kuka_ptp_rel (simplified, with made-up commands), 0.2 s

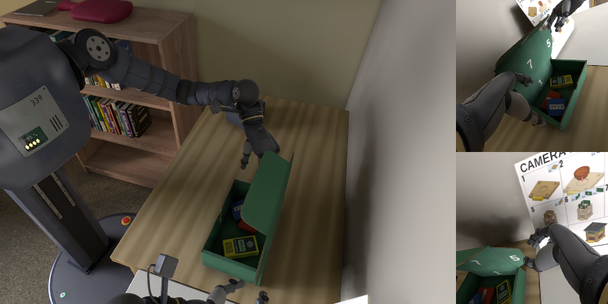R joints 65 41 -72 91 54 -30 87, 669 -65 959, 15 80 -58, 98 -18 0, 29, tips 15 25 125, 23 69 125, 6 69 126, -10 40 66, -22 39 60. L joints 28 42 -14 103 70 -71 -6, 557 229 919, 4 -29 -96, -83 53 -20, 91, tips 15 6 125, 24 -100 126, 6 -100 125, -10 -40 66, -22 -40 59. Torso joints 661. Base. Camera 718 -240 1505, -32 63 -71, 89 45 -1

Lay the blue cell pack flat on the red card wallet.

L: PTP_REL {A1 3.12, A2 -1.78, A3 -4.95, A4 0.39, A5 -3.03, A6 -1.19, A7 -3.55}
L: GRIP(90.7)
